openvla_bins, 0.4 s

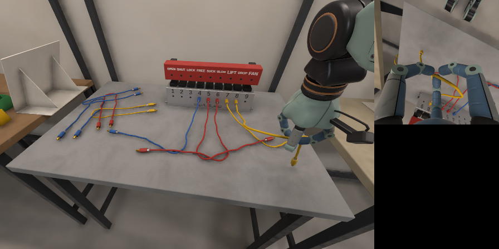R 268 45 383, 17 71 69, -96 -6 29, 10, tips 0 -13 133, 12 6 133, -11 7 133. Base. Camera 1318, 0 -75 -66

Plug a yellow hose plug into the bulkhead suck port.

100 151 150 122 123 159 15 128 128 128 128 128 128 128 128 128 128 128 128
